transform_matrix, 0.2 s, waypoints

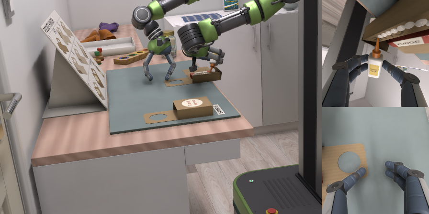R 531 6 31, 16 42 -89, 99 -5 15, 44, tips 0 -31 145, 12 30 147, -12 30 147. L 323 39 81, -69 -51 -51, 64 -76 -11, 26, tips 0 22 145, 12 -21 146, -12 -22 146. Base. Camera 682 1694 489, -8 -94 -32, -99 12 -10
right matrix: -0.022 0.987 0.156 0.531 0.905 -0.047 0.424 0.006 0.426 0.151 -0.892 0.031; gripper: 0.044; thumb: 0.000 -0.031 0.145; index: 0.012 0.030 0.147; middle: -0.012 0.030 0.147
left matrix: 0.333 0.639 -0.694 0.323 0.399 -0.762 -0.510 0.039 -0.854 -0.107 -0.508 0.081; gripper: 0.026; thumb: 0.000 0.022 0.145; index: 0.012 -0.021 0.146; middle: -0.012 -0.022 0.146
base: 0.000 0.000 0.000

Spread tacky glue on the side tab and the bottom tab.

right matrix: -0.023 0.986 0.163 0.531 0.905 -0.049 0.422 0.006 0.424 0.157 -0.892 0.028; gripper: 0.045; thumb: 0.000 -0.033 0.146; index: 0.012 0.031 0.147
left matrix: 0.331 0.638 -0.695 0.304 0.398 -0.762 -0.511 0.039 -0.856 -0.107 -0.506 0.087; gripper: 0.011; thumb: 0.000 0.014 0.143; index: 0.012 -0.014 0.145; middle: -0.012 -0.015 0.145
